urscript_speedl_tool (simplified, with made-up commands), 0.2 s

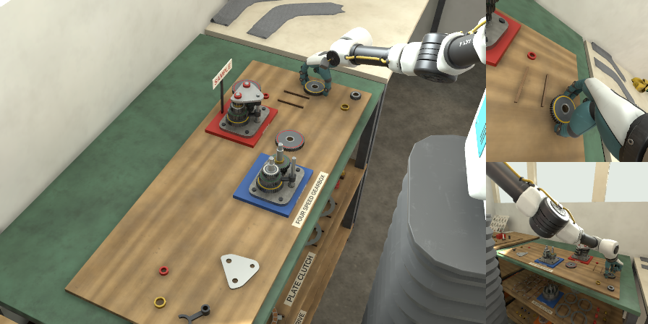R 225 1048 1387, -1 100 1, -69 -1 72, 64, tips 15 7 124, 24 85 125, 6 86 125, -10 40 66, -21 39 59. Camera 1074, 0 70 71, 100 -1 0

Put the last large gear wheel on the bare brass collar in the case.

speedl(in_tool([0.000, 0.000, 0.000, 0.00, 0.00, 0.00]), a=5)
rq_move(131)
set_thumb([0.004, 0.029, 0.000])
set_index([-0.002, 0.000, 0.000])
set_middle([0.000, 0.000, 0.000])
set_ring([0.000, 0.000, 0.000])
set_little([0.000, 0.000, 0.000])
